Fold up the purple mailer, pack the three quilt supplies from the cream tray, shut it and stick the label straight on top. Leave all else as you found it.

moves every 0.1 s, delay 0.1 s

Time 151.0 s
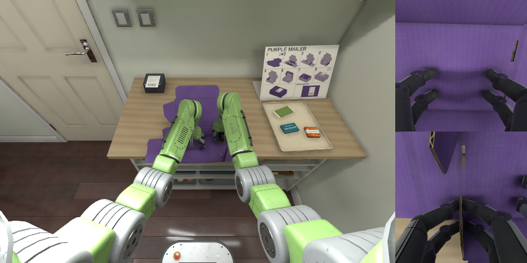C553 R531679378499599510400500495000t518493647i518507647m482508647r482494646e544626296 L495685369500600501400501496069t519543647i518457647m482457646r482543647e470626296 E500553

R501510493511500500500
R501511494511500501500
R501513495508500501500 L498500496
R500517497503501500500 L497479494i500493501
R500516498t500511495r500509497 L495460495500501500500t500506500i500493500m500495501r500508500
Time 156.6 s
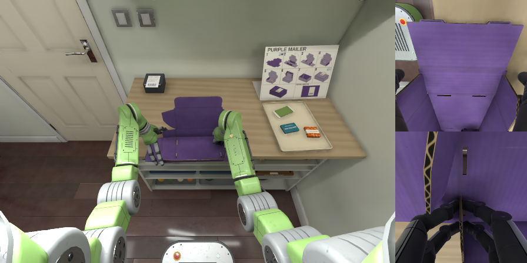C553 R531683377499595532400500496000t518494647i518507646m482508647r482494645e545636282 L459681365534594502497499600126t519585640i518414639m482399629r482589638e447628288 E500553

L500498500501500500500t500497501i500505503r500501499
L500497501501499500500t500498501i500504502r500502498
L500497501501499500500t500498500i500509504m500507505r500489505
L500497501501500500500i500508503
L501498501m500507505
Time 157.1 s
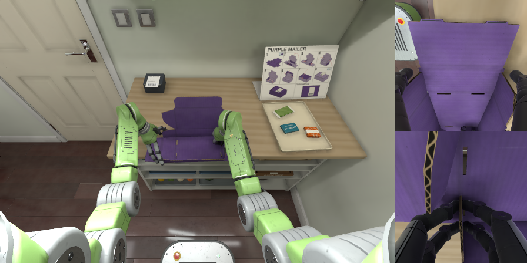C553 R531683376499595532400500496000t518494647i518507646m482508647r482494645e545636282 L459680365534594504497497600126t519578644i518424645m482401631r482583641e447629287 E500553

L503499501501500500500t500497501i500506502m500508505r500492504
L504499500502500500500t500493504i500509504m500511506r500489505
L504500500t500492504i500510504m500512506r500488505
L504500500501500500500t500491504i500512504m500513506r500487505
Lt500492503i500511504m500512506r500487505
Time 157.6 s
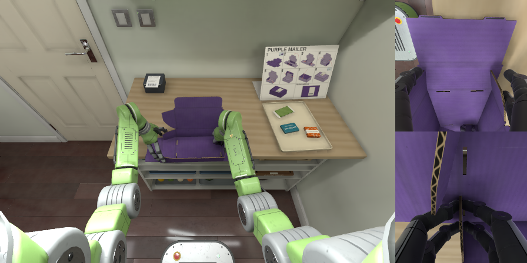C553 R531683377499595532400500496000t518494647i518507646m482508647r482494645e545636282 L460679366534594506497495600118t519570647i518435649m482413638r482570647e448629286 E500553

L504501500501500501500t500493503i500511503m500512506r500487504
L505501500t500493502i500511501m500511505r500487503
L505501500501500500500t500490500i500515498m500516506r500483501
L506501500501500501500t500489499i500513498m500515505r500483501
L507501500t500489498i500513497m500516505r500483499
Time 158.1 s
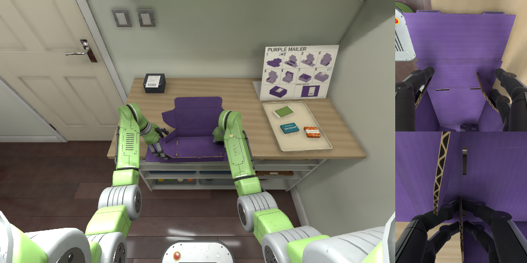C553 R531683376499595532400500496000t518494647i518507646m482508647r482494645e545636282 L461679365534594508497493600086t519556650i518454651m482431646r482554651e448630285 E500553

L508500501500500501500t500488498i500512497m500518505r500482498
L508500501500500502500t500487497i500514496m500521505r500481496
L507500500t500484496i500517495m500525501r500480494
L512500500500499503500t500481496i500519494m500527497r500479493
L520500501500499505500t500509500i500481501m500502495r500517499
